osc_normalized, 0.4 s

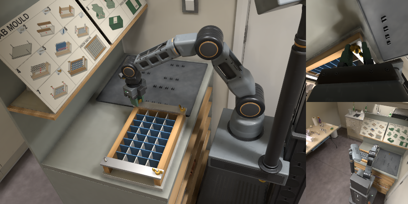R 538 82 98, 0 0 -100, -31 -95 0, 27. Base. Camera 18 934 968, 34 -66 -67, -92 -37 -10

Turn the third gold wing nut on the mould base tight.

[0.000, 0.000, 0.000, 0.000, 0.000, -0.006, 0.11, 0.000, 0.000, 0.000]
